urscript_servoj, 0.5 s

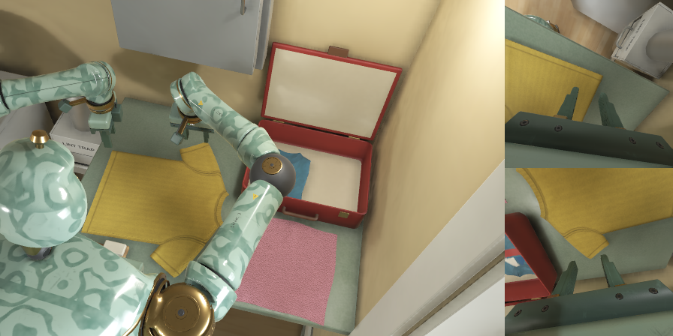R joints 110 20 -97 80 -120 97 -156, 606 -88 139, 19 1 -98, -11 99 -1, 44. L joints 100 29 -85 88 128 -116 22, 549 137 115, -2 0 -100, 97 26 -2, 38. Torso joints 252. Base. Camera -136 -354 1114, 57 8 -81, 25 -96 8
servoj([1.9255, 0.3500, -1.7016, 1.3910, -2.0922, 1.6926, -2.7214]) # right
rq_move(153) # right
servoj([1.7467, 0.5078, -1.4916, 1.5365, 2.2306, -2.0161, 0.3891]) # left
rq_move(167) # left
set_torso([0.252])
set_base([0.000, 0.000, 0.0000])

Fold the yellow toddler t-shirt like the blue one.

servoj([1.8015, 0.2815, -1.7123, 1.2298, -2.1439, 1.5605, -2.7443]) # right
rq_move(162) # right
servoj([1.6264, 0.4911, -1.4566, 1.5041, 2.0925, -1.9628, 0.2026]) # left
rq_move(174) # left
